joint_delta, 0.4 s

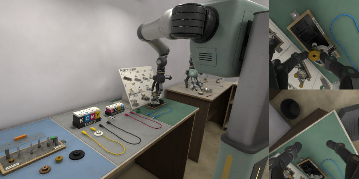R joints 108 56 -126 115 -66 0 -24, 462 -313 147, 1 0 -100, -98 18 -1, 50, tips 0 -35 145, 23 103 129, 0 33 147, -23 101 131. L joints 89 -5 -112 68 -69 7 144, 541 -67 98, 1 0 -100, -94 35 -1, 20, tips 0 20 144, 23 -77 145, 0 -18 146, -23 -79 144. Torso joints 828. Base. Camera -362 702 427, 82 -51 -26, -51 -86 7

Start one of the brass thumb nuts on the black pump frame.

R500500500500500500500501t500500500i500500500m500500500r500502498 L496510503508506495502485t500494498i500500500m500508497r500500500 B500500500
